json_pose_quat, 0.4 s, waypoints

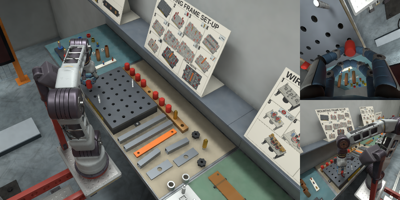R 486 263 119, 11 19 -98, -87 50 0, 23, tips 19 -19 146, 18 20 147, -18 5 142, -18 -5 142. Base. Camera 86 -825 1161, 40 55 -73, 81 -59 0
{"arm": {"position": [0.486, 0.263, 0.119], "rotation": [0.095, -0.498, 0.860, 0.054], "gripper": 0.023, "thumb": [0.019, -0.019, 0.146], "index": [0.018, 0.020, 0.147], "middle": [-0.018, 0.005, 0.142], "ring": [-0.018, -0.005, 0.142]}, "base": [0.000, 0.000, 0.000]}

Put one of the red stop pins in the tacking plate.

{"arm": {"position": [0.487, 0.259, 0.114], "rotation": [0.103, -0.496, 0.860, 0.066], "gripper": 0.008, "thumb": [0.019, 0.004, 0.136], "index": [0.018, -0.013, 0.131], "middle": [-0.018, -0.012, 0.132], "ring": [-0.018, 0.012, 0.133]}}
